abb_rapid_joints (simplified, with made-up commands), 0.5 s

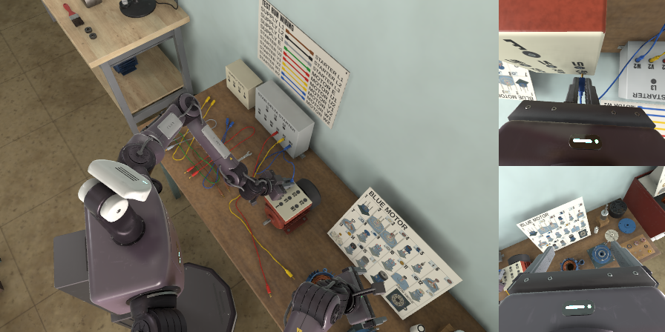R joints 126 61 -104 110 -72 -10 138, 593 -271 525, 68 0 -73, 0 -100 0, 110. L joints 63 54 -108 104 13 -60 -82, 577 238 188, 82 18 -55, -21 98 0, 11. Torso joints 889. Base. Camera 251 -364 1520, 13 47 -87, 96 -26 0
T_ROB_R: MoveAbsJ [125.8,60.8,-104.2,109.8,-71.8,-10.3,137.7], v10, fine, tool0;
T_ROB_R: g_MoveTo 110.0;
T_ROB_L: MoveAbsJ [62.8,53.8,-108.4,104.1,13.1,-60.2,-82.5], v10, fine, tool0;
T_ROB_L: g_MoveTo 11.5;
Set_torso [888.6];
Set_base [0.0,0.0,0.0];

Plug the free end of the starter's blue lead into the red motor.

T_ROB_R: MoveAbsJ [125.7,60.5,-104.3,109.3,-71.6,-10.3,137.5], v10, fine, tool0;
T_ROB_L: MoveAbsJ [61.7,51.6,-109.9,100.6,15.4,-58.7,-82.4], v40, fine, tool0;
T_ROB_L: g_MoveTo 0.5;
Set_base [0.2,0.0,0.0];
